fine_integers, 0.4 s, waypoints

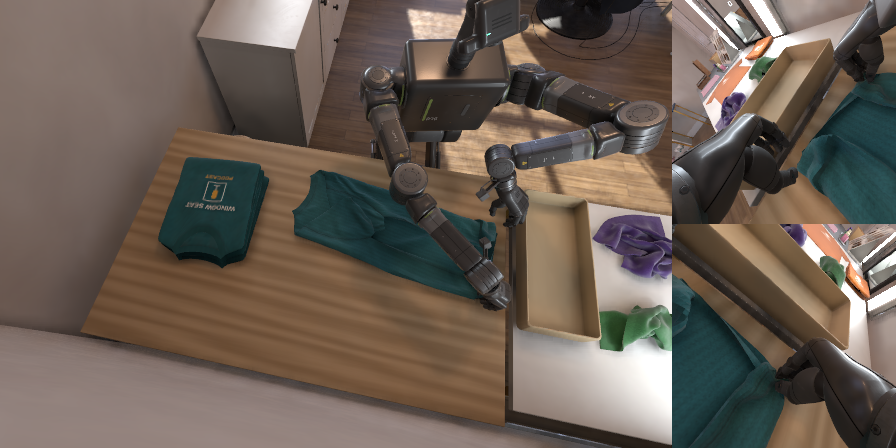R 620 91 20, -2 -14 -99, 19 97 -14, 0, tips 14 40 124, 22 51 126, 3 49 127, -13 47 121, -27 49 109. L 403 159 93, 0 0 -100, -66 -76 0, 33, tips 15 -23 124, 21 -70 125, 4 -71 125, -13 -70 121, -28 -73 109. Base. Camera 842 -348 1070, -40 0 -92, 2 100 -1
62031,9104,2000,-3003,-31089,2175,0,1394,4046,12449,2198,5075,12583,293,4900,12676,-1271,4688,12120,-2722,4897,10923,40327,15883,9305,-29415,10983,14,3268,1530,-2290,12416,2094,-7045,12547,442,-7071,12508,-1267,-7039,12119,-2756,-7282,10929,0,0,0

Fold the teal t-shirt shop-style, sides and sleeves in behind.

62055,9059,1966,-2997,-31108,2102,0,2003,7690,10462,1897,2980,11601,526,3630,11971,-1267,4713,12159,-2710,4921,10922,40702,14635,9328,-28927,12266,28,4410,1530,-1690,12416,2094,-7645,12547,442,-7671,12508,-1267,-7639,12119,-2756,-7882,10929,27,0,3
